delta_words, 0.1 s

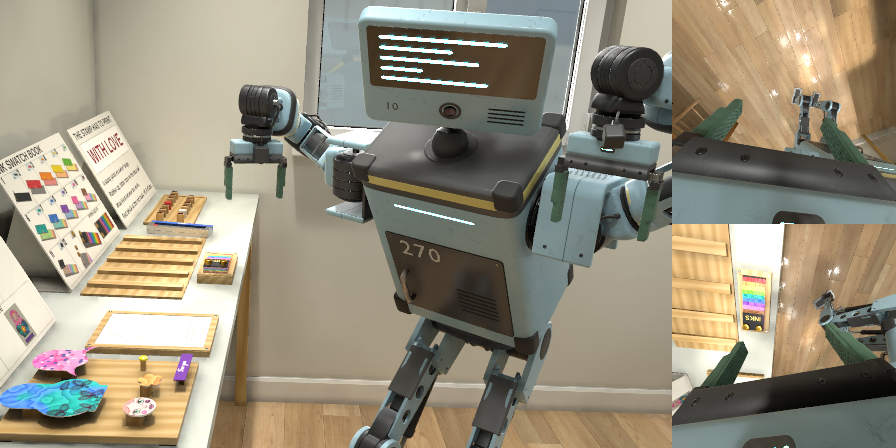R -161 382 1525, -1 100 -1, 92 1 39, 109. L 390 243 934, 0 100 0, -80 0 60, 110. Base. Camera 1378, 2 28 96, 100 -7 0

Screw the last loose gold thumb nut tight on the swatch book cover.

R right 7 up 8 away 6 tipaway 0 open 1 L right 0 B500500500
